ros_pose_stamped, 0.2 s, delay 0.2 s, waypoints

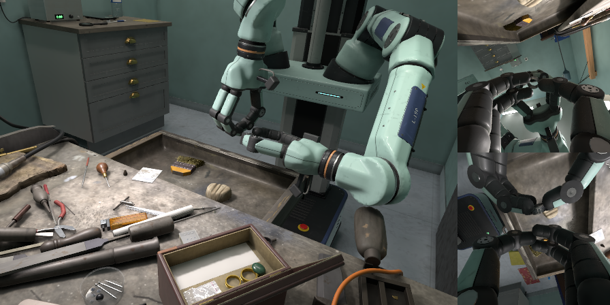R 679 42 152, 4 -9 -100, 94 -35 7, 0, tips 0 -7 158, 15 6 159, -15 7 160. L 700 89 158, -13 -99 -1, 94 -13 31, 10, tips 0 19 159, 15 -15 160, -15 -12 160. Camera 1310 372 453, -78 -43 -45, -51 86 6
right_pose: {position: {x: 0.6795, y: 0.0415, z: 0.1518}, orientation: {x: 0.821, y: 0.570, z: -0.009, w: 0.048}}
right_gripper: {position: 0.0000}
right_thumb: {thumb_x: 0.0000, thumb_y: -0.0074, thumb_z: 0.1584}
right_index: {index_x: 0.0152, index_y: 0.0064, index_z: 0.1593}
right_middle: {middle_x: -0.0152, middle_y: 0.0067, middle_z: 0.1598}
left_pose: {position: {x: 0.7001, y: 0.0889, z: 0.1578}, orientation: {x: 0.601, y: 0.380, z: -0.450, w: 0.540}}
left_gripper: {position: 0.0101}
left_thumb: {thumb_x: 0.0000, thumb_y: 0.0191, thumb_z: 0.1590}
left_index: {index_x: 0.0152, index_y: -0.0148, index_z: 0.1600}
left_middle: {middle_x: -0.0152, middle_y: -0.0121, middle_z: 0.1601}

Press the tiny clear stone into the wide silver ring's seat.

right_pose: {position: {x: 0.6835, y: 0.0535, z: 0.1776}, orientation: {x: 0.818, y: 0.569, z: -0.018, w: 0.088}}
right_thumb: {thumb_x: 0.0000, thumb_y: -0.0065, thumb_z: 0.1579}
right_index: {index_x: 0.0152, index_y: 0.0066, index_z: 0.1588}
right_middle: {middle_x: -0.0152, middle_y: 0.0060, middle_z: 0.1590}
left_pose: {position: {x: 0.6996, y: 0.0894, z: 0.1581}, orientation: {x: 0.599, y: 0.384, z: -0.446, w: 0.543}}
left_gripper: {position: 0.0000}
left_thumb: {thumb_x: 0.0000, thumb_y: 0.0158, thumb_z: 0.1574}
left_index: {index_x: 0.0152, index_y: -0.0092, index_z: 0.1570}
left_middle: {middle_x: -0.0152, middle_y: -0.0099, middle_z: 0.1591}
